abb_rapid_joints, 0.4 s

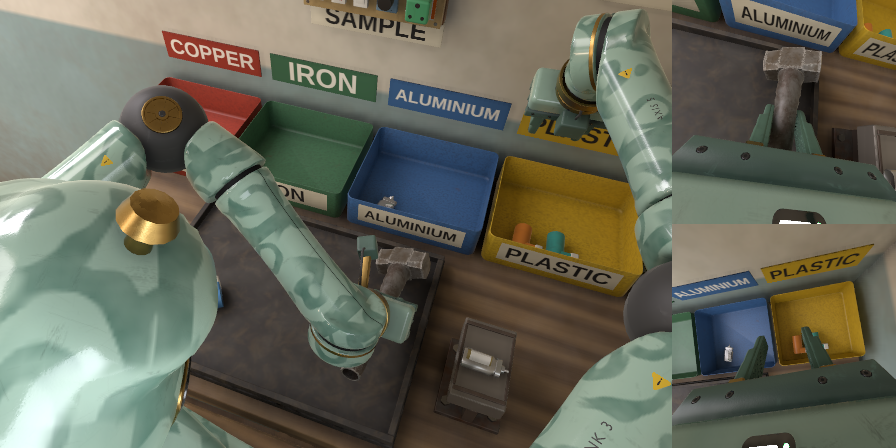R joints 120 25 -101 54 -109 82 -3, 736 -218 253, 50 7 -86, 16 -99 1, 48. L joints 117 -9 -116 105 -149 93 100, 474 -80 63, 67 -1 -74, 5 -100 5, 28. Torso joints 263. Base. Camera 86 -189 711, 58 29 -76, 45 -89 0
T_ROB_R: MoveAbsJ [120.3,24.5,-101.1,53.9,-108.6,82.3,-3.2], vmax, fine, tool0;
T_ROB_R: g_MoveTo 48.3;
T_ROB_L: MoveAbsJ [117.1,-9.2,-116.4,105.4,-148.8,92.5,100.3], vmax, fine, tool0;
T_ROB_L: g_MoveTo 28.4;
Set_torso [263.2];
Set_base [0.0,0.0,0.0];

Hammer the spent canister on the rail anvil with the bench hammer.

T_ROB_R: MoveAbsJ [120.1,24.2,-101.1,53.3,-108.5,82.2,-3.5], vmax, fine, tool0;
T_ROB_L: MoveAbsJ [114.6,-14.4,-121.2,101.0,-151.0,96.0,102.5], vmax, fine, tool0;
T_ROB_L: g_MoveTo 0.4;
